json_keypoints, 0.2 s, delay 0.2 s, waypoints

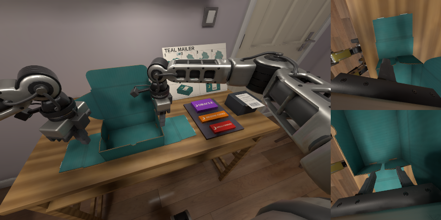R 459 -105 82, 2 1 -100, 100 1 2, 56. L 411 162 105, 0 0 -100, 93 -36 0, 0. Base. Head -17 41. Camera 119 -24 434, 72 -22 -66, -29 -96 0
{"right": {"points": [457.0, -106.3, 201.9, 421.0, -105.4, 81.3, 497.1, -104.2, 82.6]}, "left": {"points": [410.7, 162.8, 224.6, 420.1, 158.6, 104.7, 401.5, 165.9, 104.6]}, "base": [0.0, 0.0, 0.000], "head": [-0.299, 0.722]}

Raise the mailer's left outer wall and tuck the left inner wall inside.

{"right": {"points": [456.8, -107.1, 192.1, 418.4, -106.9, 71.9, 496.0, -105.5, 72.2]}, "left": {"points": [434.6, 238.8, 209.5, 440.7, 230.6, 89.5, 428.6, 246.5, 89.5]}, "base": [-0.1, 0.0, 0.000], "head": [-0.297, 0.722]}
